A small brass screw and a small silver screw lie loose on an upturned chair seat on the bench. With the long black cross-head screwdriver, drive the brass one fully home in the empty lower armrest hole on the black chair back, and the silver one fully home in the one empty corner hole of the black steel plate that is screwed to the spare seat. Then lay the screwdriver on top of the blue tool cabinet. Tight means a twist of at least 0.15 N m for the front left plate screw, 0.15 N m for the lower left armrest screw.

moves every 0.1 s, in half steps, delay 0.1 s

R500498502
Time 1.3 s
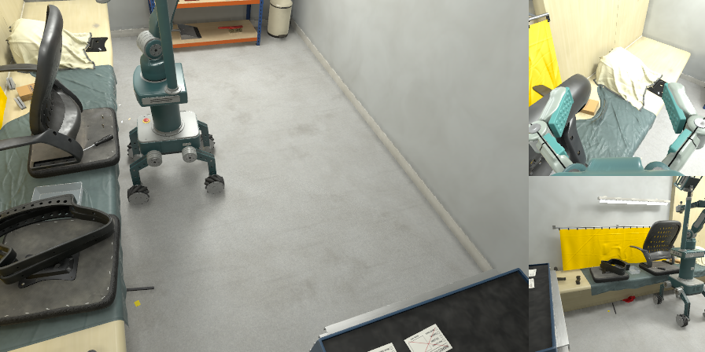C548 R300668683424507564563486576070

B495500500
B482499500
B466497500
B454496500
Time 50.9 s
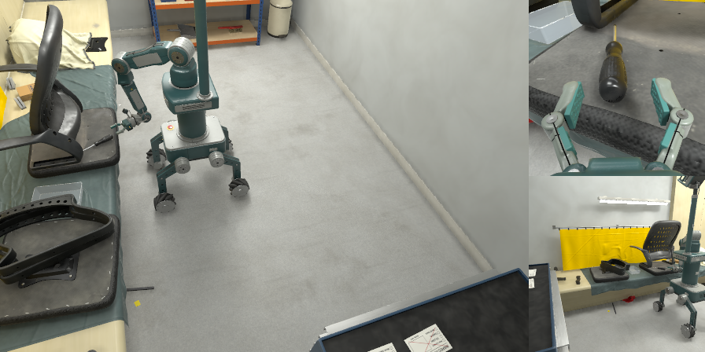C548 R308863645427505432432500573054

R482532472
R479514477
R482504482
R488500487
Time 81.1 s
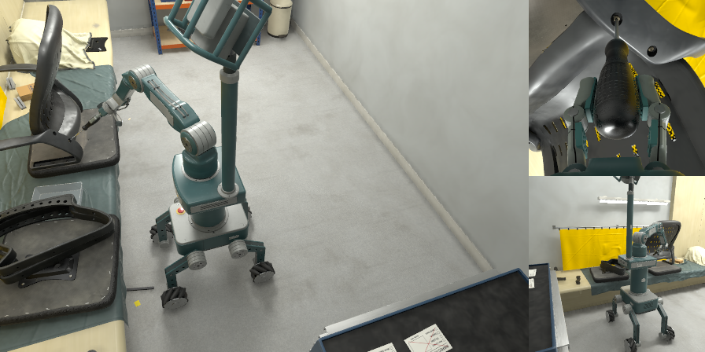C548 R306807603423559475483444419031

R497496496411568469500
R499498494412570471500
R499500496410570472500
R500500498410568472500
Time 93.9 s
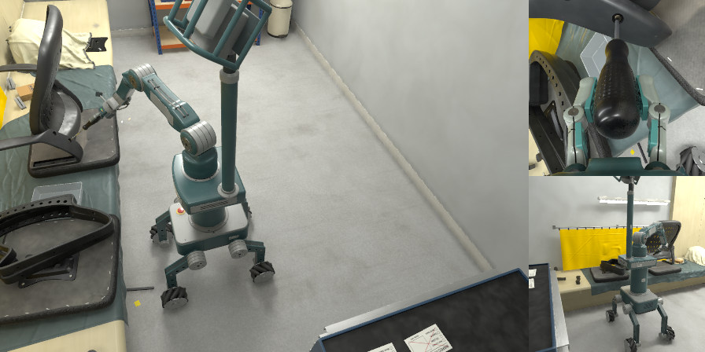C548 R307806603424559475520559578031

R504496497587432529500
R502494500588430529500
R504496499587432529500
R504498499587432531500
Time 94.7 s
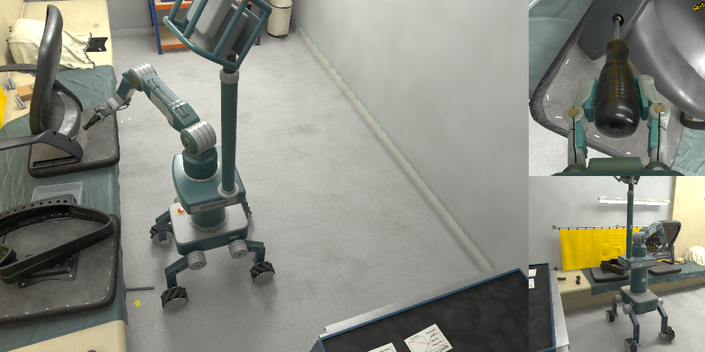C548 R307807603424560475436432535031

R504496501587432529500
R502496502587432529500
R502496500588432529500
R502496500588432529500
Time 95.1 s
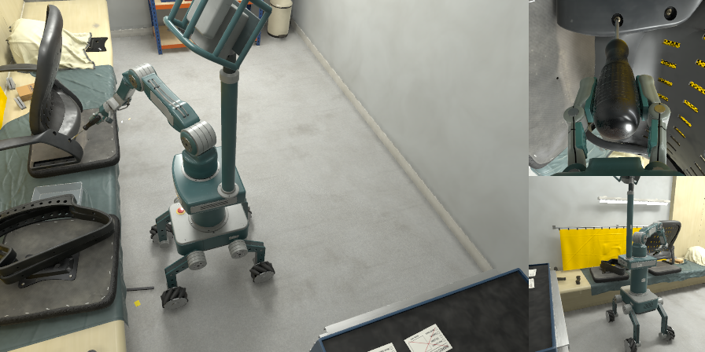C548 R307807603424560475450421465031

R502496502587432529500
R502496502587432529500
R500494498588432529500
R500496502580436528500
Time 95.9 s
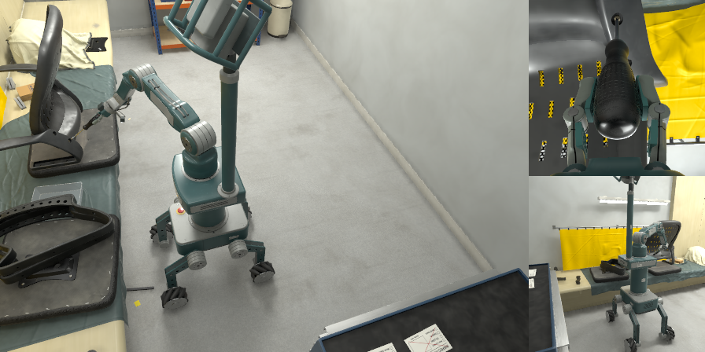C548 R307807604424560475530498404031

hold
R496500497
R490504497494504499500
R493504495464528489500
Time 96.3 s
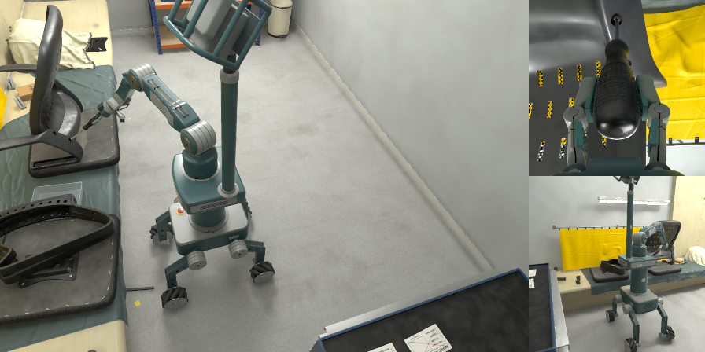C548 R306807603424560475530498404031

R498500498430554477500
R498498498415566471500
R499500496413568471500
R499500496412570471500
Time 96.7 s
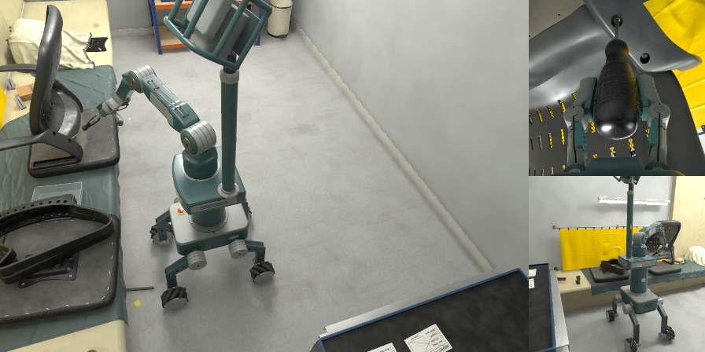C548 R306808603424560474496457410031

R499500494412570471500
R497498494411570469500
R497498496411568469500
R497498494413568471500
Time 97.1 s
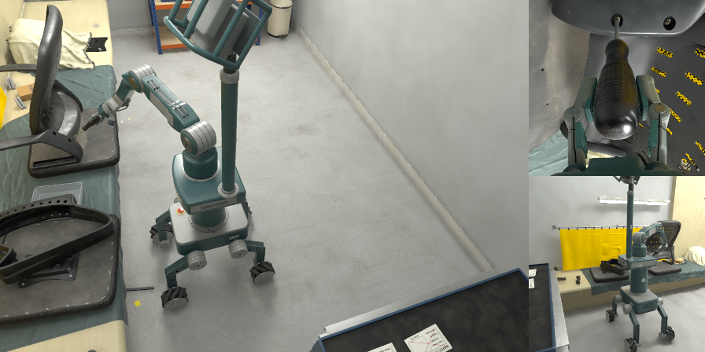C548 R306808603423559475449420469031

R499500494412570471500
R497498496411568469500
R497498496409570470500
R499500496410570472500
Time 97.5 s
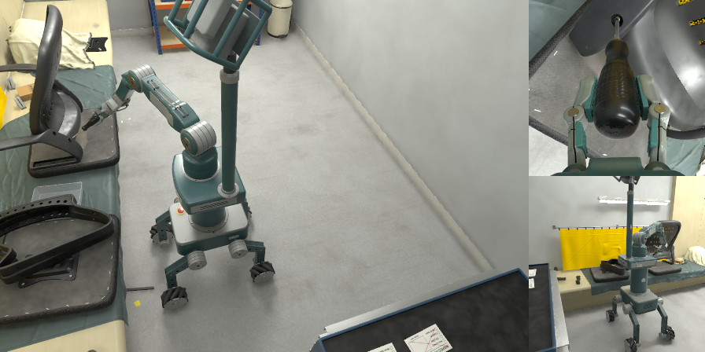C548 R305807603424560475439445557031

R497498496412568471500
R497498496412568471500
R497498496412568471500
R497498496412568471500
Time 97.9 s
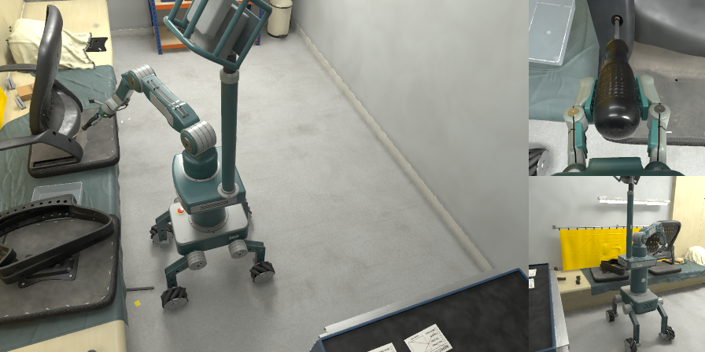C548 R305807603423559475475508597031

R498500498410568472500
R497498496412568471500
R497500496410570472500
R497498496412568471500
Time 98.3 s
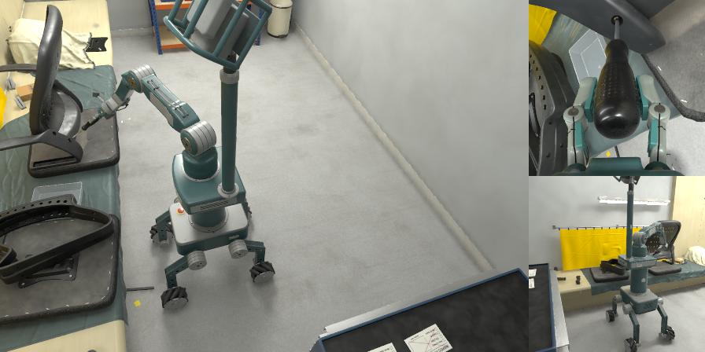C548 R305807603424560475529566570031

R500500498416564475500
R502492500447540483500
R508488501485510496500
R510490501532474512500
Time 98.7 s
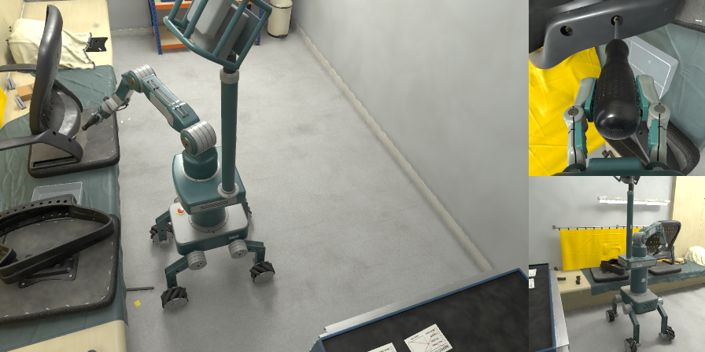C548 R305807603424560475557580519031

R506492499568446523500
R504496497585434529500
R504496499587432531500
R502496498587432529500
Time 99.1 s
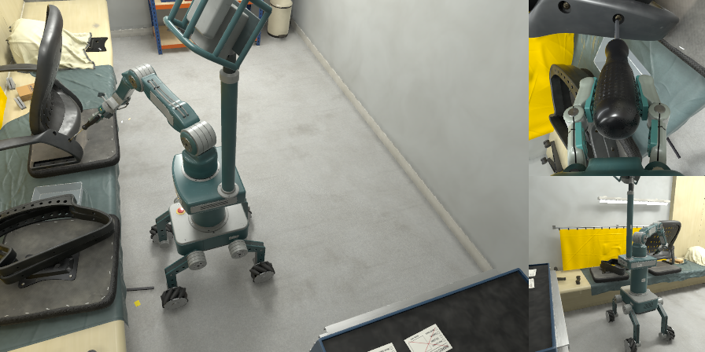C548 R306806603424560475533569564031

R501494496588432529500
R501494496588432529500
R506498497589432531500
R504496497587432529500
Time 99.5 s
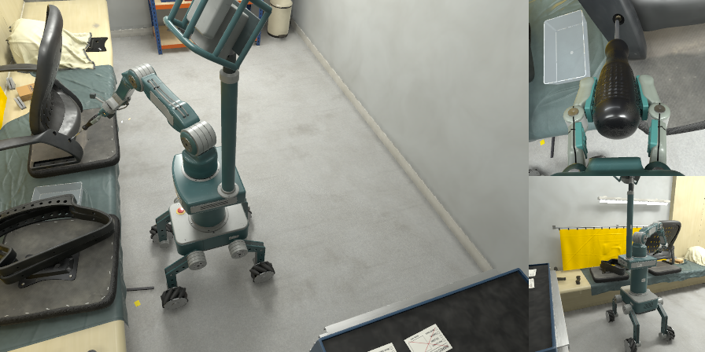C548 R306806603424560475473505596031

R502496500587432529500
R502496500587432529500
R504498499587432529500
R502496500587432529500
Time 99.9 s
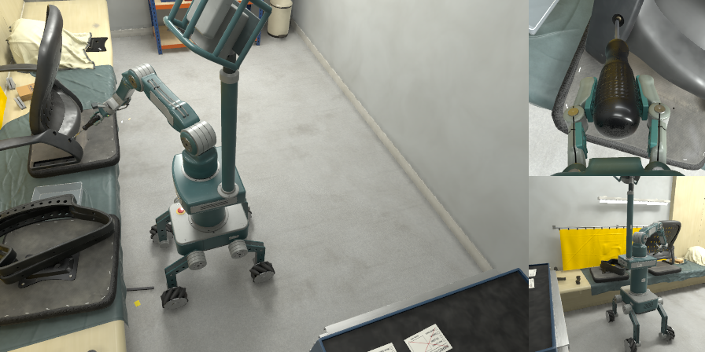C548 R307807603424560475438444555031

R502498502589430531500
R502498502589430531500
R502496502587432529500
R502496502587432529500
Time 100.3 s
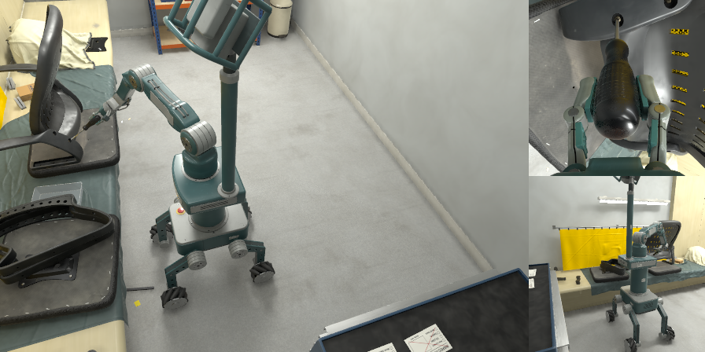C548 R307807603424559475446420475031

R502494498588432529500
R504496497589432531500
R500494500587432529500
R500496502587432529500
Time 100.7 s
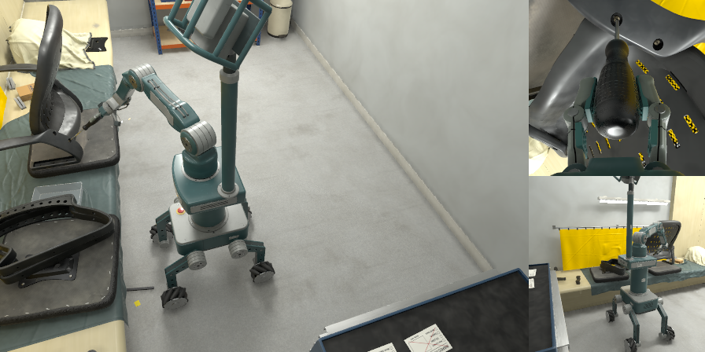C548 R307807603424560475484445418031

R502496500580438528500
R504496497551462518500
R504496499519486508500
hold
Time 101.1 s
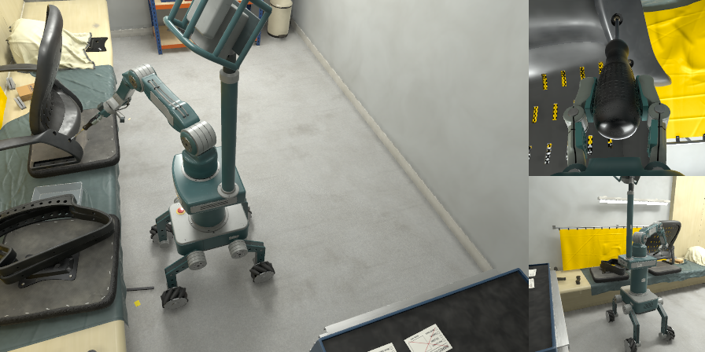C548 R307807604424560475528496404031

hold
R496500497
R489506493
hold
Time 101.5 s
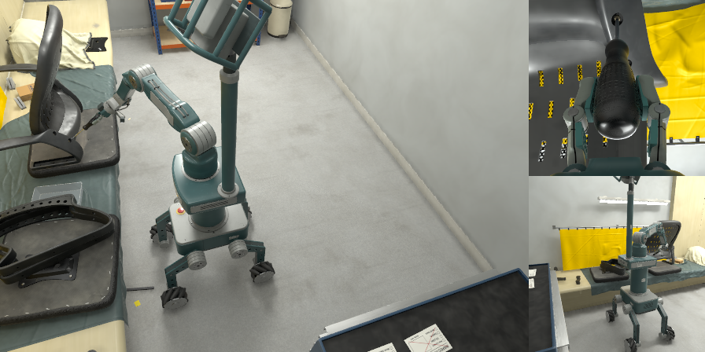C548 R306808603423559475530498405031

R498498498
hold
hold
R500498498464528489500
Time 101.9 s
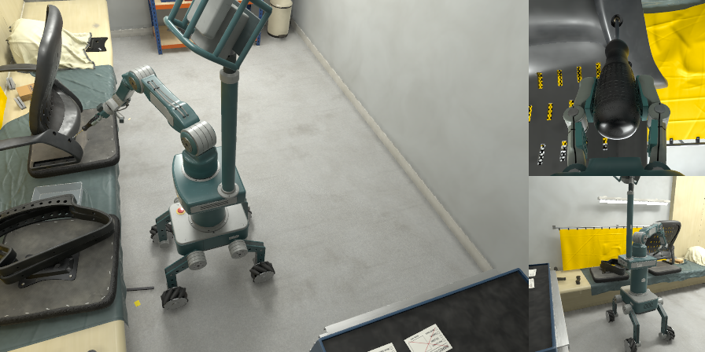C548 R306808603423559475530498405031

R498496498428556475500
R499498496413568471500
R501500496412570471500
R497498496411570469500
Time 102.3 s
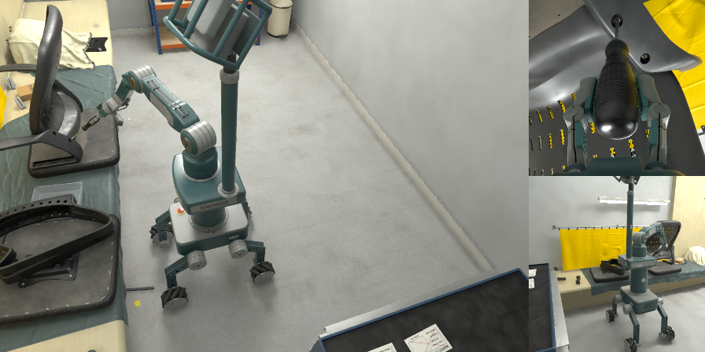C548 R306808603424559475496457410031

R497496494411570469500
R499498494413570471500
R501500494412570471500
R498496498411568469500
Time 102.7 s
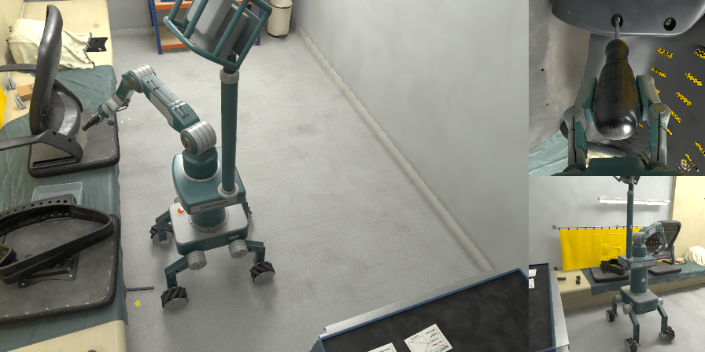C548 R306808603423559475449420468031

R498498498409568470500
R497498496409570470500
R499498494412570471500
R497496496411568469500
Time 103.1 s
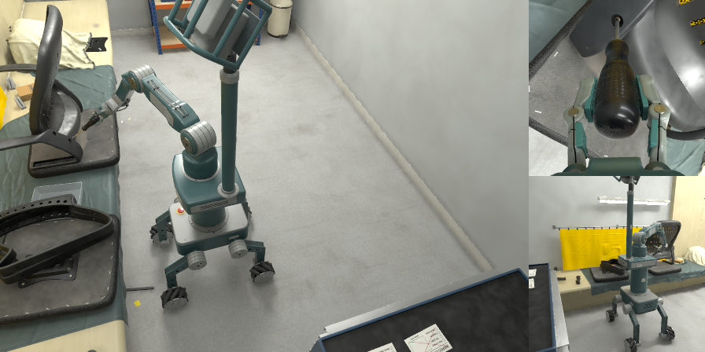C548 R305808603423559475437439548031

R498496498411568469500
R500498498412568471500
R499500496410570472500
R497498496412568471500
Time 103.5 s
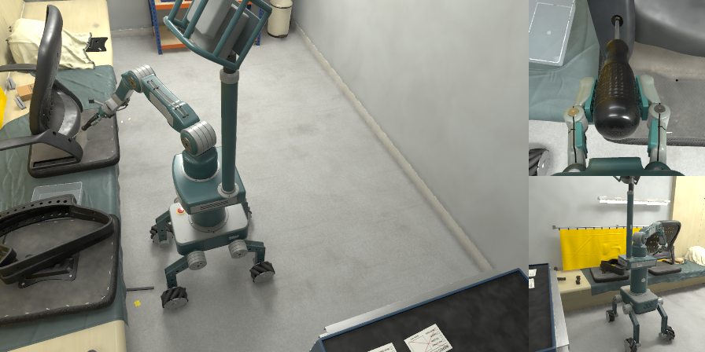C548 R305808603423559475475508597031

R496496499411568469500
R496496499411568469500
R500500498410570472500
R500500498410570472500
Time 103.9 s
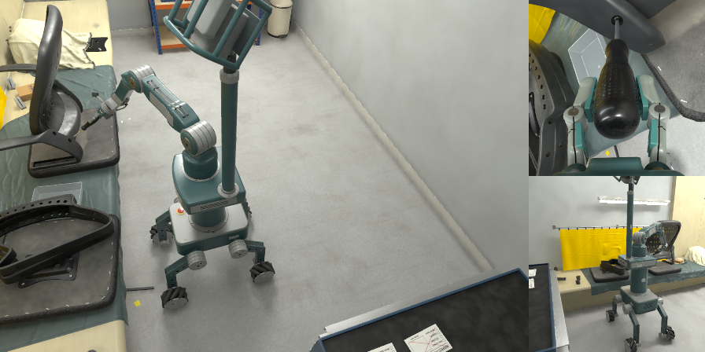C548 R305807603424560475529565570031

R500498498416566473500
R506492497447542483500
R510488499485512496500
R510490503532474512500
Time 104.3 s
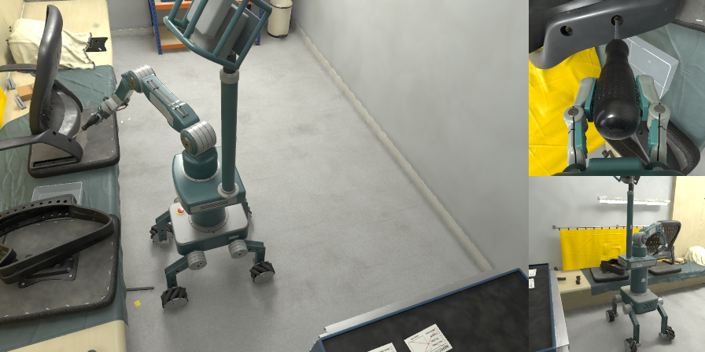C548 R305807603424560475557580518031

R506494501568446523500
R502494498584434527500
R502494498587432529500
R502494498587432529500
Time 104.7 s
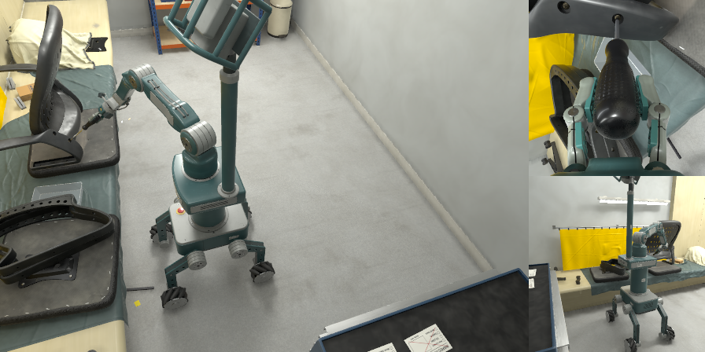C548 R306806603424560475533569564031

R502496498587432529500
R503498496589432531500
R506498497589432531500
R504496499587432529500
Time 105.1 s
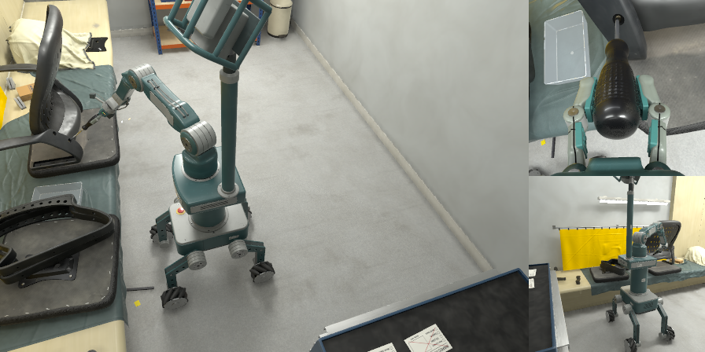C548 R306807603424560475480514597031

R502494500587432529500
R502496500587432529500
R504496497588432529500
R504498501589430531500
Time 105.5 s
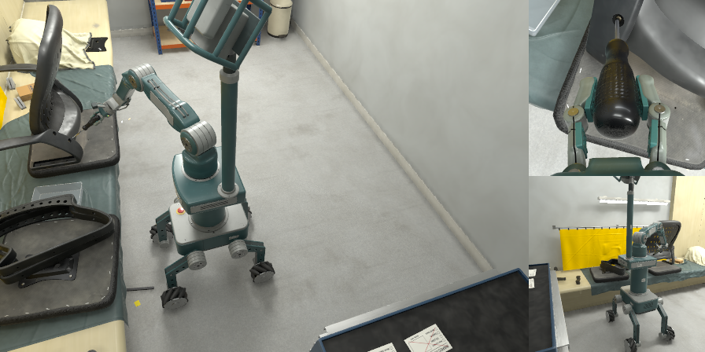C548 R307807603424560475438444555031

R504500501587432531500
R502496502587432529500
R502496498588432529500
R500494500588432529500
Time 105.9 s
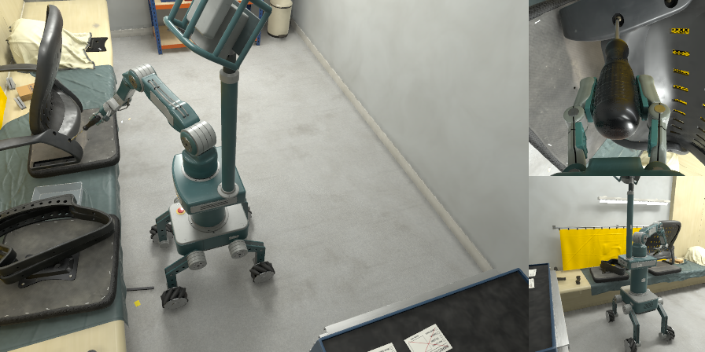C548 R307807603424559475446420475031

R502496502587432529500
R502496502587432529500
R504498499589432531500
R502496498589432531500
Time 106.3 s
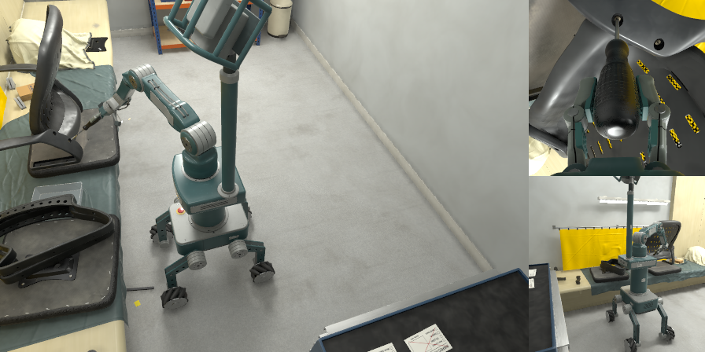C548 R307807604424560475484445418031

R500494500582436528500
R500494500553460517500
R502494498519486506500
R502494498
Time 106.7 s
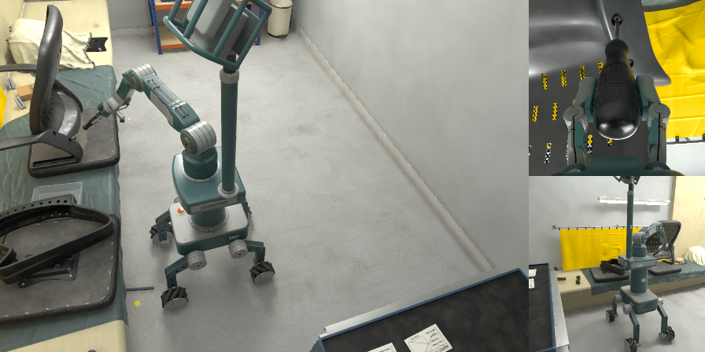C548 R307807604424559475529497404031

hold
hold
R496502497
R490506497494504499500
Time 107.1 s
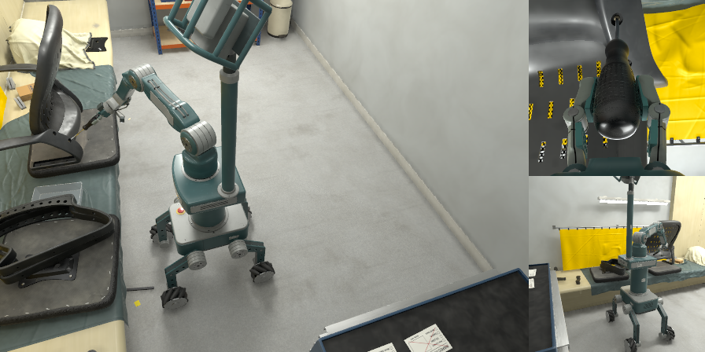C548 R306807603424560475529498404031

R492504497464528489500
R500500498431554479500
R500500498416566473500
R499498496413568471500
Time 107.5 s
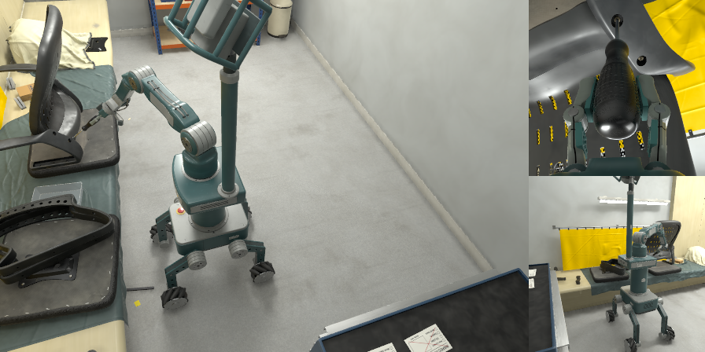C548 R305808603423559474496456410031

R497496494413570469500
R499500496412570471500
R500500498410570472500
R499500494412570471500
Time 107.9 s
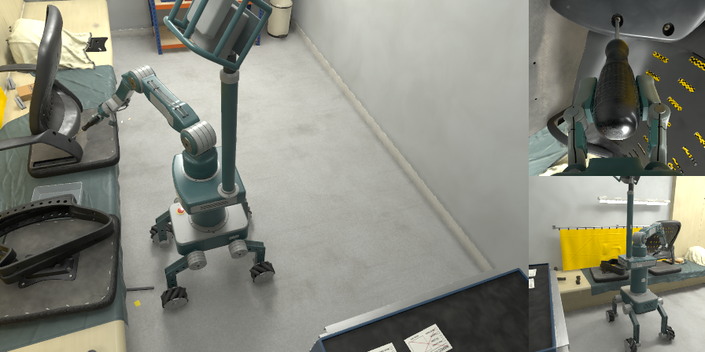C548 R305808603423559475453422459031

R499496494411570469500
R497496496411568469500
R498498498409568470500
R497496494411570469500
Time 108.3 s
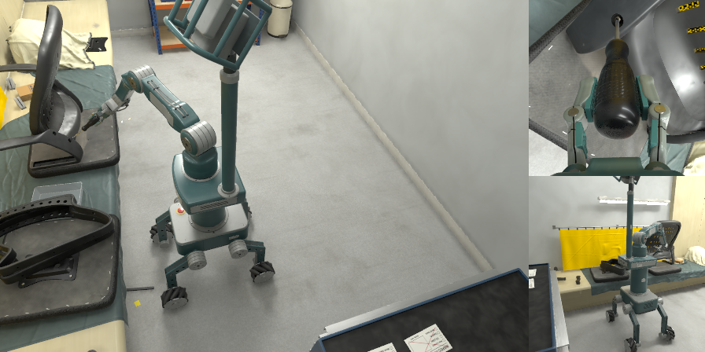C548 R305808603424559475436434539031

R499498494412570471500
R497498496412568471500
R498500500410568472500
R496496499411568469500
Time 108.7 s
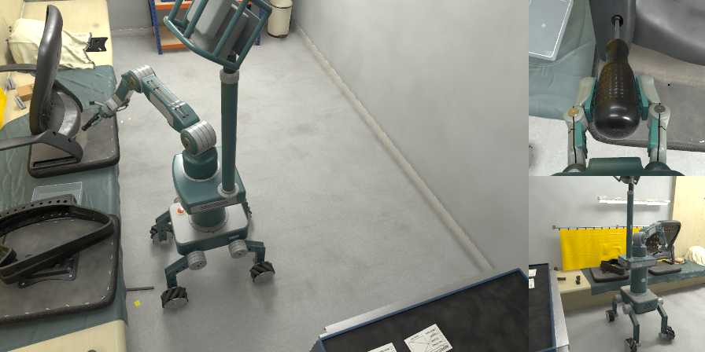C548 R305808603424559475464492593031

R498498498412568471500
R497498496412570471500
R499498496412570471500
R498498498412568471500
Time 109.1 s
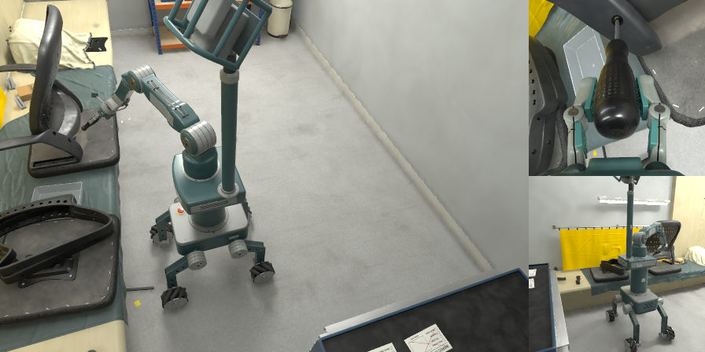C548 R305808603424559475517556581031

R498498498412568471500
R498498498418564472500
R500494498449540482500
R504494497481516494500
